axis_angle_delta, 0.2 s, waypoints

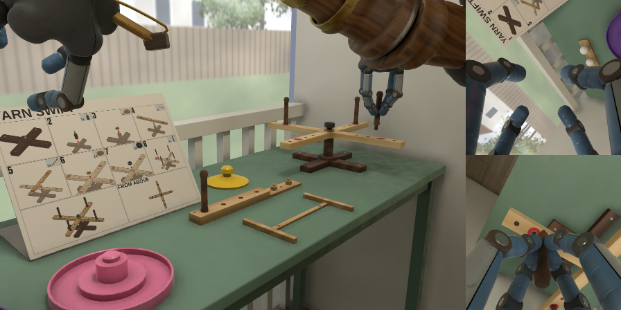R 390 -538 204, 0 2 -100, 95 -30 0, 11, tips 0 -16 178, 15 0 179, 0 14 179, -14 0 179. L 504 419 357, 81 0 -58, -57 -14 -81, 70, tips 0 45 179, 45 0 179, 0 -45 179, -45 0 179. Base. Camera -20 666 382, 60 -76 -25, -79 -62 0

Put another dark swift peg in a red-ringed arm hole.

right position: -0.7 -2.2 -1.0; rotation: -0.43 0.11 0.90 1.7; gripper: 0.0; thumb: 0.0 0.3 -0.1; index: -0.7 0.0 -0.3; middle: 0.0 -0.6 -0.3; ring: 0.6 0.0 -0.3
left position: 0.0 0.0 0.0; gripper: 7.0; thumb: 0.0 0.0 0.1; index: 0.0 0.0 0.0; middle: 0.0 0.0 0.0; ring: 0.0 0.0 0.0
base: 0.0 0.0 0.0
